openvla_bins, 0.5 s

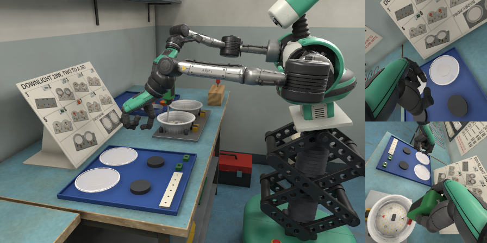R -56 -146 1074, 0 94 33, -53 28 -80, 35, tips 19 22 124, 19 72 125, 3 72 125, -12 60 119, -27 68 109. L -133 29 822, 0 93 36, 100 2 -6, 4, tips 17 -33 106, 18 -61 108, 7 -43 74, -10 -40 66, -21 -39 60. Base. Camera 1229, 0 -93 -36

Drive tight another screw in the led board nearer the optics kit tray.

129 127 128 128 83 111 47 127 126 129 129 126 127 127 129 129 128 132 129 128 128 128 128 128 128 128 128 128 11 128 128 128 128 128 128 128 128 128 128 128 128 128 128 128 128 128 128
